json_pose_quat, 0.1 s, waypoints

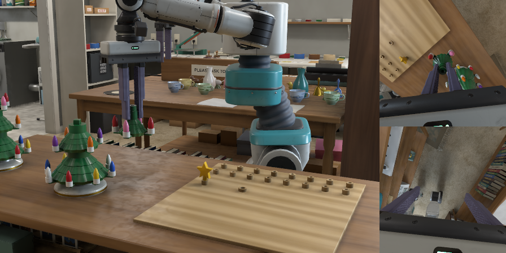R 404 -176 1031, 0 0 -100, 0 -100 0, 128. L 294 663 978, 0 0 -100, 76 65 0, 21. Base. Camera -23 1732 1203, 16 -96 -23, -99 -17 0
{"right": {"position": [0.404, -0.176, 1.031], "rotation": [0.000, -1.000, 0.001, 0.000], "gripper": 0.128}, "left": {"position": [0.294, 0.663, 0.978], "rotation": [0.001, -0.418, -0.909, -0.001], "gripper": 0.021}, "base": [0.000, 0.000, 0.000]}

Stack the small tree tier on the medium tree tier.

{"right": {"rotation": [0.001, -1.000, 0.001, 0.000]}, "left": {"position": [0.363, 0.636, 0.999], "rotation": [0.001, -0.425, -0.905, -0.002], "gripper": 0.014}}
